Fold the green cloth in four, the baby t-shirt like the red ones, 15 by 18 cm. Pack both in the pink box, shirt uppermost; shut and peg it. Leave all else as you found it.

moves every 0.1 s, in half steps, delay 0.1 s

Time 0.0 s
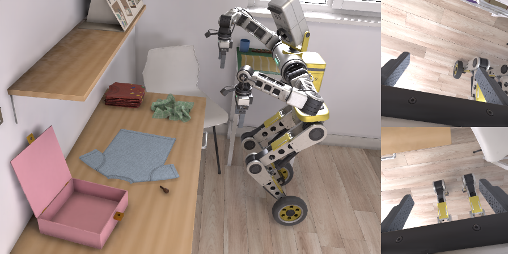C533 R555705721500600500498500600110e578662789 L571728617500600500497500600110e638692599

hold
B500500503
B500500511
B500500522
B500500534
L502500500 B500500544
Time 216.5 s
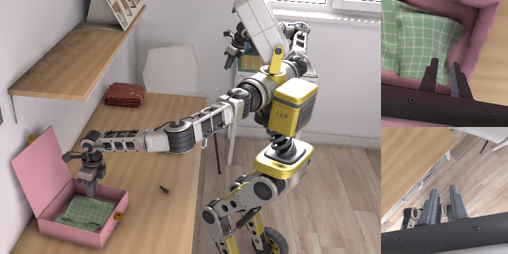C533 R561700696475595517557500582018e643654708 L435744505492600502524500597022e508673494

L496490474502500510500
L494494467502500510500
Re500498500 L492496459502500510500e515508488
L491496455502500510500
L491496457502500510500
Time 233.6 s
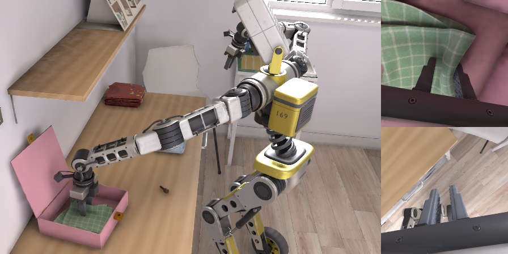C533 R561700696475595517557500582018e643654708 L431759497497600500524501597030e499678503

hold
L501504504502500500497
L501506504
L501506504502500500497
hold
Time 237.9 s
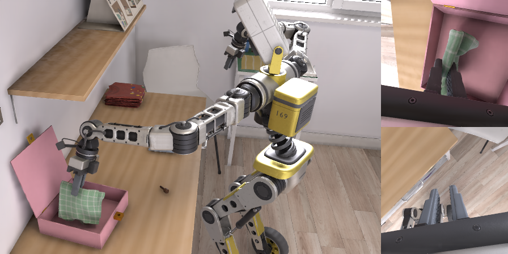C533 R561700696475595517557500582018e643654708 L428725482476590464523542588010e512672491

L495462456478504512500
L493472448480502509500
L490482443479500507500
L490486436481500505500
L490496435484498500500
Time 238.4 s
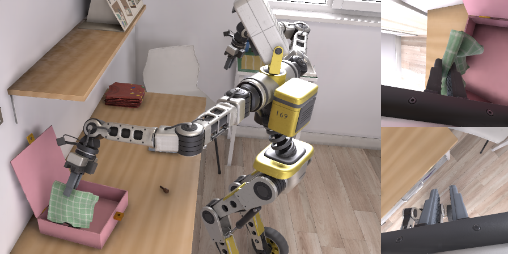C533 R561700696475595517557500582018e643654708 L426717469466578448520560578010e516671488

L488508435487496497500
L484522446488494495500
L487532458490492492500
L490540478492492492500
L494544493496492493500
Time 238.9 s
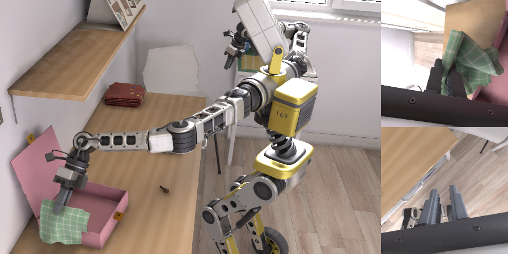C533 R561700696475595517557500582018e643654708 L423722454473574438519567572010e510672492

L497538503499494494500
L499528502499496496500
L500514502500498498500
hold
hold
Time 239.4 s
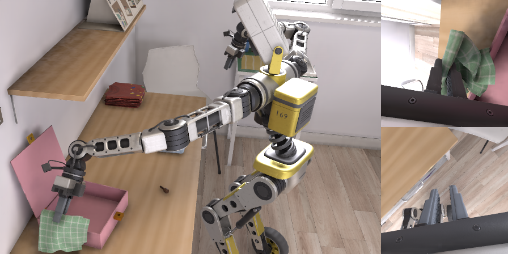C533 R561700696475595517557500582018e643654708 L422729454478574436519568571010e504674497

hold
hold
hold
hold
hold
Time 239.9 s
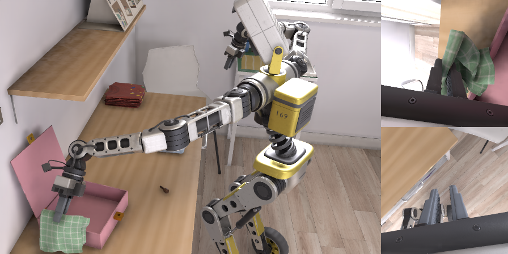C533 R561700696475595517557500582018e643654708 L422729454478574436519568571010e504674497

hold
hold
hold
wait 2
L500492500
L500482500498500500500
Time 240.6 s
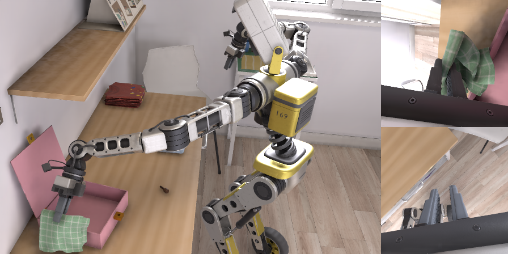C533 R561700696475595517557500582018e643654708 L422729454478574436519568571010e504674497

L501470498497500503500
L502460493497502505500
L501456489499502504500
L501456487497502505500
L499458482495502503500
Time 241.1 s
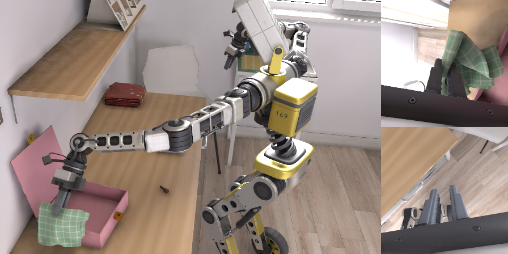C533 R561700696475595517557500582018e643654708 L422721453476572435518569570010e507673495

L498460478493502504500
L495466472492500502500
L493472471492500502500
L492480475494500501500
L494486483494500501500
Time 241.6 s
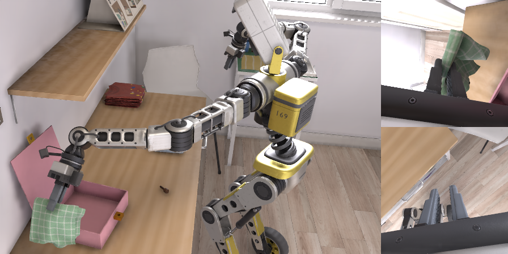C533 R561700696475595517557500582018e643654708 L421711447473567431516574566010e508672494

L496492491
hold
hold
hold
hold
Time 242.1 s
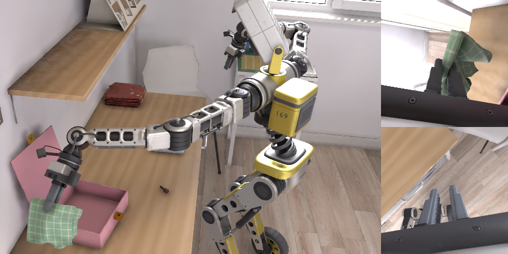C533 R561700696475595517557500582018e643654708 L421709445473566430516575564010e507672495

hold
hold
hold
hold
hold
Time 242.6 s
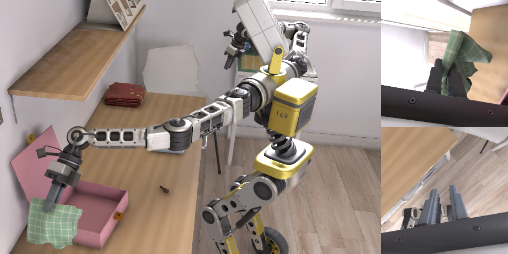C533 R561700696475595517557500582018e643654708 L421709445473565429516575564010e507672495

hold
hold
hold
hold
hold
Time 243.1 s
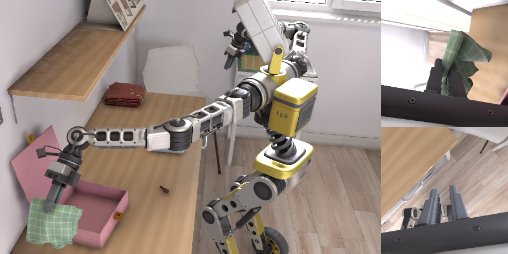C533 R561700696475595517557500582018e643654708 L421709445473565429516575564010e507672495

hold
L498510500
L498522500502500500500
L498536500503498497500
L496544501503498497500
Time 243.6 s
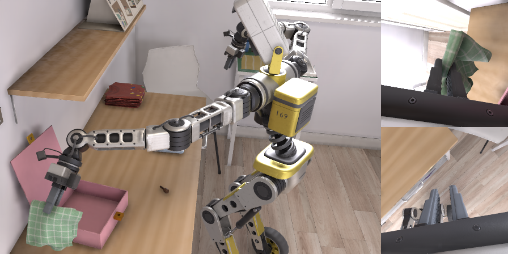C533 R561700696475595517557500582018e643654708 L420712444473566430516575565010e506672495

L496544501503498497500
L498540500503498497500
L500530502505498497500
L501518504505498497497
L503508514509498496500
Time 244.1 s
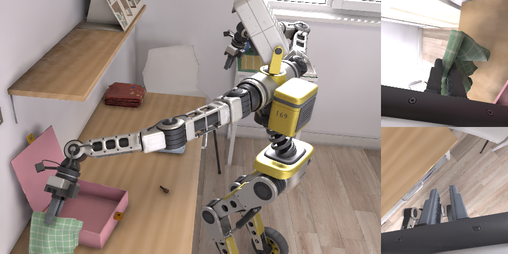C533 R561700696475595517557500582018e643654708 L420722445477570432517572568010e502675500

L506504525514500497500
L507502537514500497500
L511502545514500497500
L511504551516500496500
L512502548516500496500
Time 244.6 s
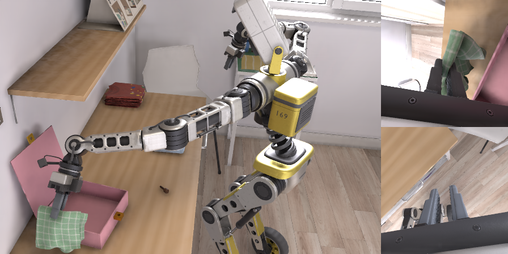C533 R561700696475595517557500582018e643654708 L422723454479578440519563575009e504674498

L510504547516500496500
L509508543517500496500
L509514543519500495500
L510516541519500495500
L510518541517500496500
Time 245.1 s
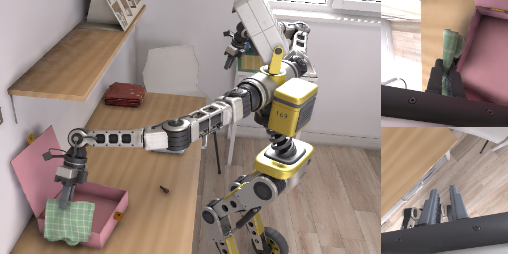C533 R561700696475595517557500582018e643654708 L425726466483587454521549584008e506673496

L510520539517500494500
L508522539519500493497
L507522537521500495500
L507524537519500495497
L507526535519500495500
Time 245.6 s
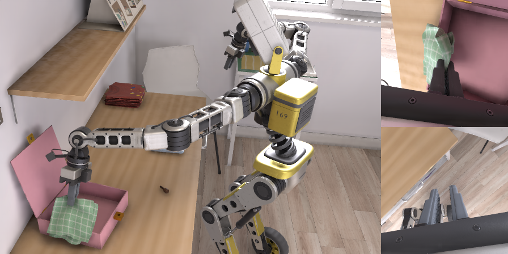C533 R561700696475595517557500582018e643654708 L427731476487594469523533592003e506673496

L507530535521500495500
L506530532519500493504
L506528532517500494500
L506528532516500496500
L507530529514500497500
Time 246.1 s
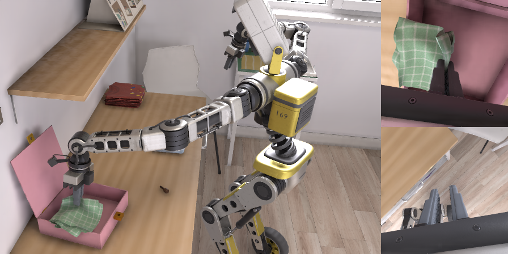C533 R561700696475595517557500582018e643654708 L429739485492599486524516596003e504674497

L507530527511500495500
L506528525510500498500
L506526523508500498500
L506520517506500499500
L502514510504500499500
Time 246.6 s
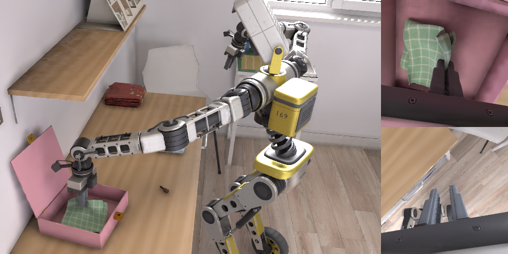C533 R561700696475595517557500582018e643654708 L430746492495600495524506597003e504676498

L501506504
hold
hold
L501504504
L502508508
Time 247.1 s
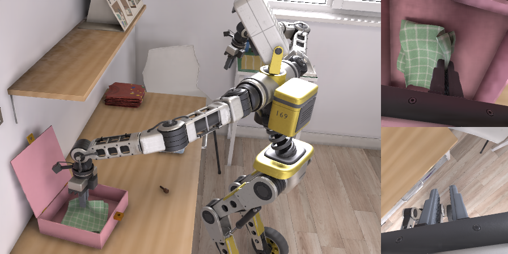C533 R561700696475595517557500582018e643654708 L431748493495600496524505597003e503676498

L502514510500500498500
L503520514
L504524516
L504524516502500500500
L503524512
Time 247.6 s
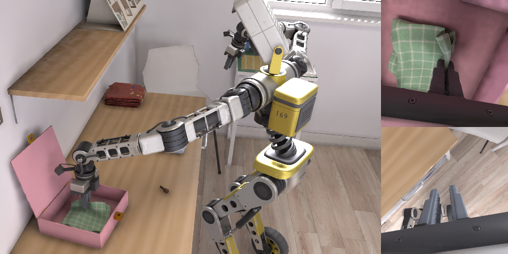C533 R561700696475595517557500582018e643654708 L431753496496600496524505597003e503677499

L502522510
L504518507
L501512506
hold
L500508502500500498500
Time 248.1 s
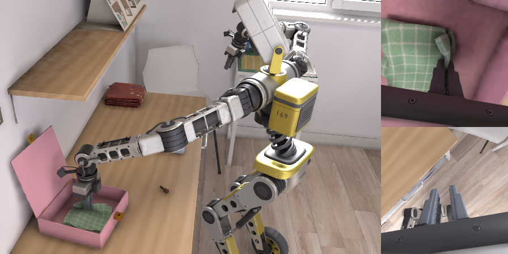C533 R561700696475595517557501582018e643654708 L432756498496600496524505597003e502678500

L502508500
hold
L500502500500500500500
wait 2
L500502500
L500500500
hold
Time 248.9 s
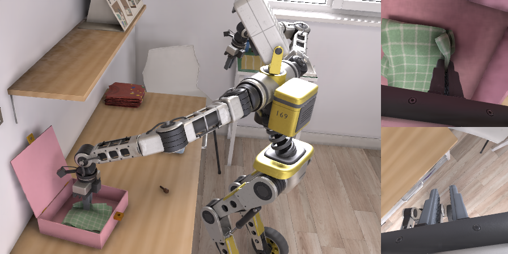C533 R561700696475595517557500582018e643654708 L432756498496600496524505597003e502678500

hold
hold
L500500500
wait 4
L500502500500500500525
hold
hold
hold
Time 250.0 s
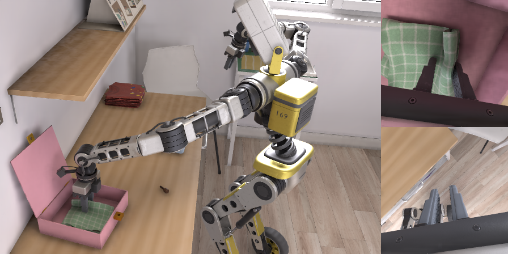C533 R561700696475595517557500582018e643654708 L432756498496600496524505597028e502678500

hold
hold
L504504509502500500500
L507506519504502499500
L509496527506502499500
L510482531506500499500
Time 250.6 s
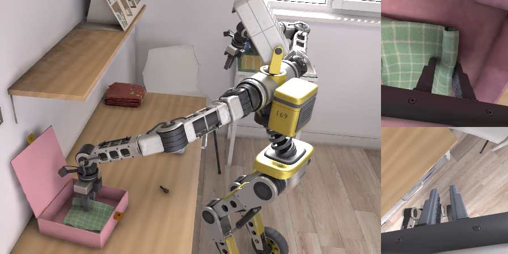C533 R561700696475595517557500582018e643654708 L433757501496600498525503597028e503678499

L508468523504500501500
L503458512505500503500
L502450501503500503500
L504450499501500504500
L504452499501500504500
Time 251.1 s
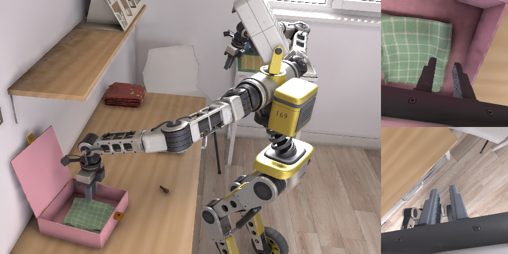C533 R561700696475595517557500582018e643654708 L434746505494600501525500597028e506674495

L505456497501500504500
L513460493
L516460490500500502500
L521460486
L524464481500500502500
